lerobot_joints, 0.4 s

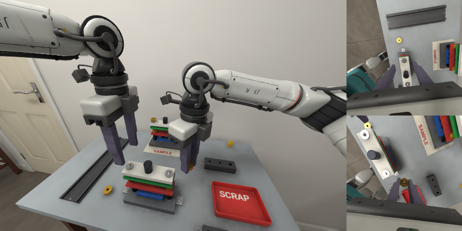R joints 105 35 -82 109 -73 101 -137, 393 -122 136, 0 1 -100, 55 -84 0, 27. L joints 135 16 -113 88 -47 86 128, 426 52 201, 0 0 -100, 92 -40 0, 62. Torso joints 235. Base. Camera 159 -20 434, 87 -19 -45, -22 -98 0
{"right_j1.pos": 105.0, "right_j2.pos": 35.1, "right_j3.pos": -82.2, "right_j4.pos": 108.8, "right_j5.pos": -72.7, "right_j6.pos": 101.0, "right_j7.pos": -136.8, "right_grip.pos": 21, "left_j1.pos": 135.1, "left_j2.pos": 15.9, "left_j3.pos": -113.0, "left_j4.pos": 88.0, "left_j5.pos": -46.8, "left_j6.pos": 85.9, "left_j7.pos": 127.8, "left_grip.pos": 48, "t1.pos": 234.6, "forward.pos": 0.0, "left.pos": 0.0, "turn_left.pos": 0.0}

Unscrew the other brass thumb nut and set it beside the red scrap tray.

{"right_j1.pos": 94.8, "right_j2.pos": 42.6, "right_j3.pos": -88.5, "right_j4.pos": 114.5, "right_j5.pos": -84.5, "right_j6.pos": 92.8, "right_j7.pos": -153.5, "right_grip.pos": 0, "left_j1.pos": 133.0, "left_j2.pos": 9.3, "left_j3.pos": -112.3, "left_j4.pos": 90.6, "left_j5.pos": -46.8, "left_j6.pos": 79.5, "left_j7.pos": 134.9, "left_grip.pos": 48, "t1.pos": 234.5, "forward.pos": -0.1, "left.pos": 0.1, "turn_left.pos": 0.0}
